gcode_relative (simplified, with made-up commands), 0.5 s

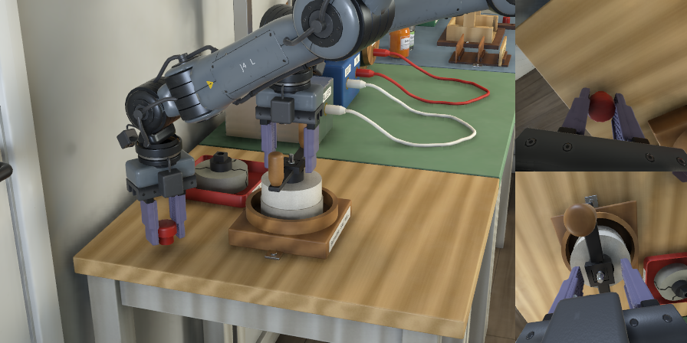R 320 -40 123, 0 0 -100, 100 0 0, 56. L 487 81 33, 0 0 -100, -65 -76 0, 33. Base. Camera -62 1144 647, 32 -86 -40, -94 -34 -3

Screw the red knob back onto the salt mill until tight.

T1 G91 G1 X-3.2 Y-16.8 Z50.7
T2 G91 G1 X-7.8 Y-6.0 Z36.2 A0.0 B0.0 C-0.8 S0.1
